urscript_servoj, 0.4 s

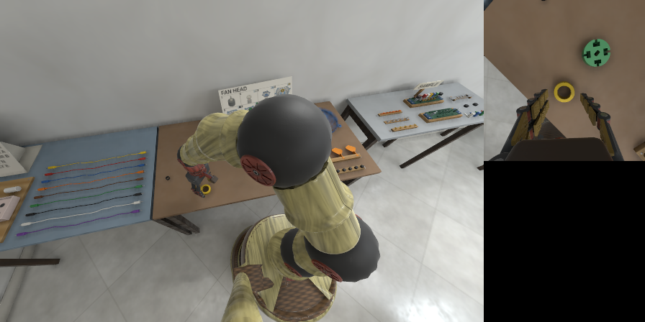R joints -43 2 31 109 1 38 -13, 363 315 52, -1 1 -100, 82 -57 -1, 70. Torso joints 113. Base. Camera 42 185 788, 51 -8 -86, -15 -99 0
servoj([-0.7515, 0.0385, 0.5433, 1.8967, 0.0162, 0.6571, -0.2210])
rq_move(119)
set_torso([0.113])
set_base([0.000, 0.000, 0.0000])

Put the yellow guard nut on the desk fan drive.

servoj([-0.7564, 0.0415, 0.5463, 1.8956, 0.0049, 0.6483, -0.2073])
